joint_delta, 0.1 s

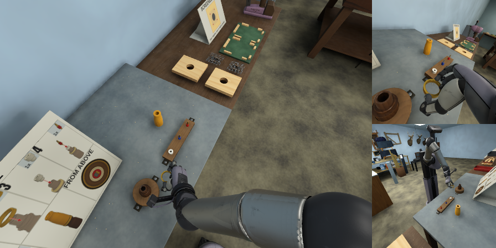R joints 147 16 0 124 58 40 8, 507 -270 76, 50 12 -86, 24 -97 0, 22, tips 14 15 91, 13 63 92, 5 37 56, -9 35 50. Torso joints 769. Base. Camera 401 -162 689, 21 -45 -87, -88 -48 4

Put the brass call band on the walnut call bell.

R511453549485556479455497t500501500i500496499m500500500r500500500 B500500500
